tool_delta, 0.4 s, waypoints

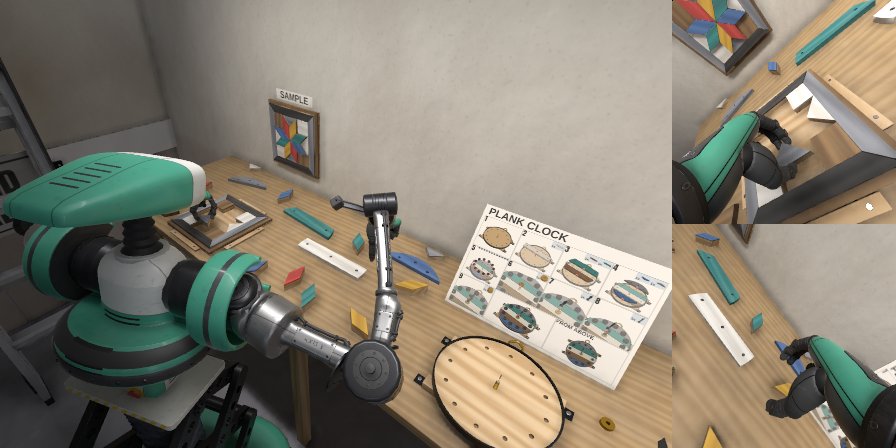R 117 583 737, 0 100 -1, 29 1 96, 65, tips 15 7 125, 24 87 125, 6 87 125, -10 40 66, -22 40 59. L -456 709 1053, 0 100 0, -65 0 -76, 27, tips 16 -25 124, 23 -68 125, 6 -67 125, -10 -42 56, -22 -42 51. Base. Camera 764, 1 57 82, 100 -2 0

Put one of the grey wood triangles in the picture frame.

R499500500500500500500t500500500i500500500r500500500l500500500 L498501514500500500486t501489498i499505499m500505499r501501501l500500500 B500500500
